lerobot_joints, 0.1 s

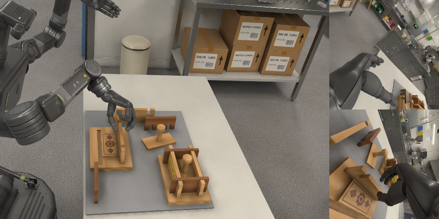R joints 135 32 -99 107 67 -92 49, 566 -151 982, 17 -50 -85, 97 24 6, 26, tips 15 26 124, 23 67 126, 6 67 125, -10 41 65, -21 39 59. L joints 43 75 43 113 93 -90 105, 410 414 1175, 61 -77 -19, -72 -63 28, 96, tips 15 12 123, 21 -106 124, 4 -106 125, -13 -107 122, -28 -104 102. Torso joints 132. Base. Camera 653 -1154 1808, 4 81 -58, 99 5 14
{"right_j1.pos": 134.9, "right_j2.pos": 31.6, "right_j3.pos": -98.6, "right_j4.pos": 107.2, "right_j5.pos": 67.2, "right_j6.pos": -92.4, "right_j7.pos": 48.7, "right_grip.pos": 27, "right_thumb_x.pos": 14.5, "right_thumb_y.pos": 26.1, "right_thumb_z.pos": 124.2, "right_index_x.pos": 23.4, "right_index_y.pos": 67.1, "right_index_z.pos": 125.7, "right_middle_x.pos": 6.5, "right_middle_y.pos": 66.9, "right_middle_z.pos": 125.0, "right_ring_x.pos": -10.0, "right_ring_y.pos": 41.0, "right_ring_z.pos": 65.4, "right_little_x.pos": -21.5, "right_little_y.pos": 38.5, "right_little_z.pos": 59.4, "left_j1.pos": 42.8, "left_j2.pos": 75.3, "left_j3.pos": 42.6, "left_j4.pos": 113.2, "left_j5.pos": 92.9, "left_j6.pos": -90.5, "left_j7.pos": 105.4, "left_grip.pos": 100, "left_thumb_x.pos": 15.0, "left_thumb_y.pos": 12.0, "left_thumb_z.pos": 123.1, "left_index_x.pos": 21.1, "left_index_y.pos": -105.7, "left_index_z.pos": 124.2, "left_middle_x.pos": 4.0, "left_middle_y.pos": -106.2, "left_middle_z.pos": 125.3, "left_ring_x.pos": -12.6, "left_ring_y.pos": -106.9, "left_ring_z.pos": 121.5, "left_little_x.pos": -28.2, "left_little_y.pos": -104.4, "left_little_z.pos": 102.2, "t1.pos": 132.3, "forward.pos": 0.0, "left.pos": 0.0, "turn_left.pos": 0.0}

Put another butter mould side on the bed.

{"right_j1.pos": 135.1, "right_j2.pos": 32.4, "right_j3.pos": -95.8, "right_j4.pos": 106.5, "right_j5.pos": 69.3, "right_j6.pos": -87.9, "right_j7.pos": 40.1, "right_grip.pos": 27, "right_thumb_x.pos": 14.7, "right_thumb_y.pos": 26.0, "right_thumb_z.pos": 124.2, "right_index_x.pos": 23.4, "right_index_y.pos": 67.2, "right_index_z.pos": 125.7, "right_middle_x.pos": 6.4, "right_middle_y.pos": 66.5, "right_middle_z.pos": 125.0, "right_ring_x.pos": -10.0, "right_ring_y.pos": 40.5, "right_ring_z.pos": 65.6, "right_little_x.pos": -21.1, "right_little_y.pos": 38.7, "right_little_z.pos": 59.0, "left_j1.pos": 42.8, "left_j2.pos": 75.3, "left_j3.pos": 42.5, "left_j4.pos": 113.1, "left_j5.pos": 92.9, "left_j6.pos": -90.4, "left_j7.pos": 105.4, "left_grip.pos": 100, "left_thumb_x.pos": 15.0, "left_thumb_y.pos": 11.9, "left_thumb_z.pos": 123.1, "left_index_x.pos": 21.1, "left_index_y.pos": -105.6, "left_index_z.pos": 124.2, "left_middle_x.pos": 4.0, "left_middle_y.pos": -106.2, "left_middle_z.pos": 125.3, "left_ring_x.pos": -12.6, "left_ring_y.pos": -106.9, "left_ring_z.pos": 121.5, "left_little_x.pos": -28.2, "left_little_y.pos": -104.3, "left_little_z.pos": 102.2, "t1.pos": 132.3, "forward.pos": -0.2, "left.pos": -0.2, "turn_left.pos": 0.0}
